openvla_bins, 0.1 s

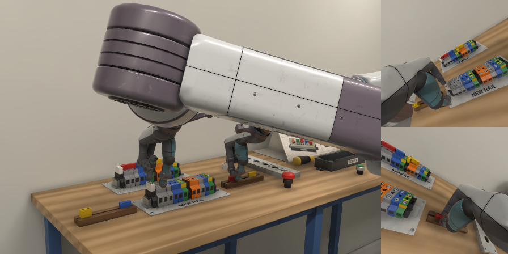R 140 145 1337, -6 96 27, -44 -27 86, 0, tips 21 43 153, 25 66 155, 9 55 79. L -90 130 1121, -4 97 23, 66 20 -73, 21, tips 21 -29 153, 23 -87 155, 8 -54 92. Camera 451, 2 -98 -20

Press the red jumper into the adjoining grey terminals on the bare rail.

128 128 128 128 128 128 0 128 128 128 128 128 128 128 128 128 128 132 129 128 128 128 45 128 128 128 128 128 128 128 128 128
